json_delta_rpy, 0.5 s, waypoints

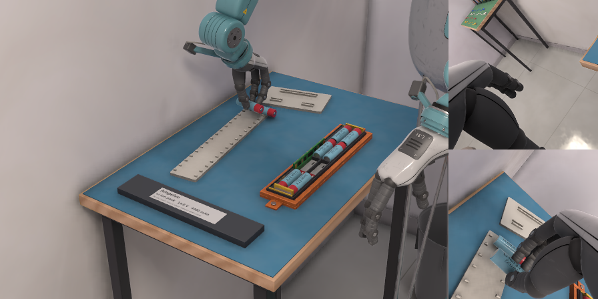R 116 -571 60, -2 0 -100, -97 -25 2, 12, tips 16 33 124, 22 60 125, 4 59 126. L 282 -25 134, 0 0 -100, -100 0 0, 96, tips 15 12 123, 21 -106 124, 4 -106 125. Base. Camera 957 497 736, -50 -70 -51, -80 60 -3

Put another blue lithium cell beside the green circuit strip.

{"right": {"position": {"x": 13.9, "y": 92.1, "z": -0.1}, "rotation": {"roll": 0.8, "pitch": -3.5, "yaw": -35.0}, "grip": 0.00, "thumb": {"thumb_x": -1.0, "thumb_y": 11.0, "thumb_z": -3.0}, "index": {"index_x": -0.7, "index_y": -5.9, "index_z": -1.9}, "middle": {"middle_x": 0.3, "middle_y": -4.7, "middle_z": -2.0}}, "left": {"position": {"x": 0.0, "y": 0.0, "z": 0.1}}}
